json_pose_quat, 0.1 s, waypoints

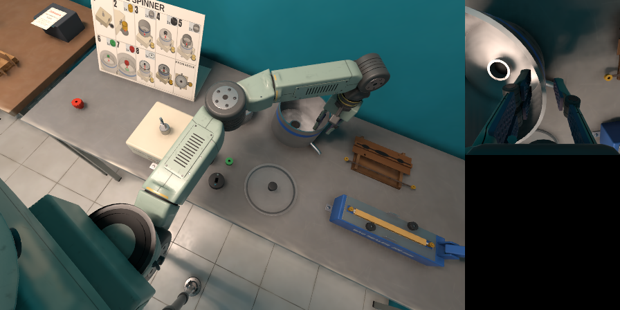R 867 -144 96, 0 0 -100, 10 -100 0, 32. Base. Camera 322 -133 726, 35 22 -91, 65 -76 7
{"arm": {"position": [0.867, -0.144, 0.096], "rotation": [0.000, -0.999, -0.048, 0.001], "gripper": 0.032}, "base": [0.000, 0.000, 0.000]}

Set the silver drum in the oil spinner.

{"arm": {"position": [0.867, -0.144, 0.097], "rotation": [-0.002, -0.999, -0.054, 0.000], "gripper": 0.000}}
